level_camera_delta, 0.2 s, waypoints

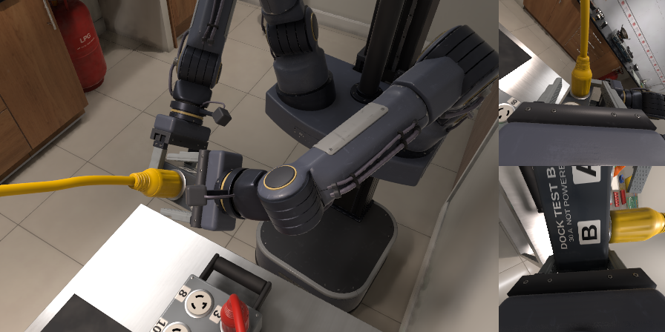R -152 623 483, -26 65 -71, -52 -72 -47, 75. L -122 523 402, -77 45 45, 11 -60 79, 76. Camera 821, 0 76 64, 100 0 0

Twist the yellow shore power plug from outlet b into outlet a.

R500498500498500500490 L471516517500500500500
